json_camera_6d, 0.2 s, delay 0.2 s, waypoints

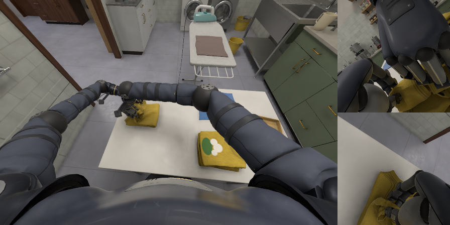R -193 21 656, 38 53 76, -89 -2 46, 2, tips 17 40 124, 22 57 126, 4 56 125, -13 51 122, -28 51 109. L -185 -64 709, 54 50 68, -84 26 47, 0, tips 16 -43 122, 20 -59 126, 4 -58 125, -13 -51 122, -28 -53 109. Base. Head 0 57. Camera 631, 0 -54 -84
{"right": {"position": [-0.193, 0.021, 0.656], "rotation": [-0.254, 0.848, -0.466, -0.890, -0.016, 0.456], "gripper": 0.002, "thumb": [0.017, 0.040, 0.124], "index": [0.022, 0.057, 0.126], "middle": [0.004, 0.056, 0.125], "ring": [-0.013, 0.051, 0.122], "little": [-0.028, 0.051, 0.109]}, "left": {"position": [-0.185, -0.064, 0.709], "rotation": [-0.059, 0.826, -0.560, -0.841, 0.261, 0.474], "gripper": 0.000, "thumb": [0.016, -0.043, 0.122], "index": [0.020, -0.059, 0.126], "middle": [0.004, -0.058, 0.125], "ring": [-0.013, -0.051, 0.122], "little": [-0.028, -0.053, 0.109]}, "base": [0.000, 0.000, 0.000], "head": [0.001, 0.999]}

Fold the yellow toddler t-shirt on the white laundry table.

{"right": {"position": [-0.194, 0.029, 0.668], "rotation": [-0.253, 0.850, -0.462, -0.883, -0.007, 0.469], "gripper": 0.000, "thumb": [0.019, 0.067, 0.111], "index": [0.020, 0.040, 0.119], "middle": [0.005, 0.048, 0.121], "ring": [-0.012, 0.050, 0.121], "little": [-0.028, 0.052, 0.109]}, "left": {"position": [-0.186, -0.055, 0.722], "rotation": [-0.065, 0.828, -0.557, -0.826, 0.269, 0.495], "gripper": 0.000, "thumb": [0.018, -0.065, 0.112], "index": [0.020, -0.040, 0.119], "middle": [0.004, -0.049, 0.121], "ring": [-0.013, -0.051, 0.122], "little": [-0.028, -0.053, 0.109]}, "base": [0.000, 0.000, 0.001], "head": [-0.002, 0.999]}
